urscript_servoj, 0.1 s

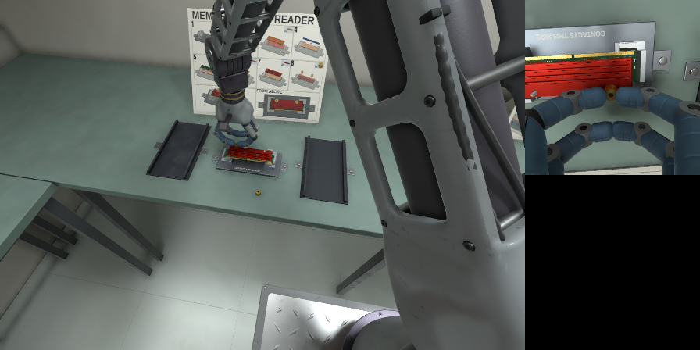R joints -37 42 97 0 41 -51, 739 356 41, 0 0 -100, 3 100 0, 7, tips 18 -13 131, 18 11 131, -18 6 130, -18 -6 129. Torso joints 435. Camera 272 203 546, 58 10 -81, 17 -98 0
servoj([-0.6495, 0.7362, 1.6984, 0.0038, 0.7092, -0.8981])
rq_move(240)
set_thumb([0.018, -0.013, 0.131])
set_index([0.018, 0.011, 0.131])
set_middle([-0.018, 0.006, 0.130])
set_ring([-0.018, -0.006, 0.129])
set_torso([0.435])

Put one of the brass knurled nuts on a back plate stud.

servoj([-0.6394, 0.7244, 1.7273, 0.0056, 0.6906, -0.3954])
rq_move(255)
set_thumb([0.018, -0.006, 0.128])
set_index([0.018, 0.000, 0.126])
set_middle([-0.018, -0.001, 0.126])
set_ring([-0.018, 0.000, 0.126])
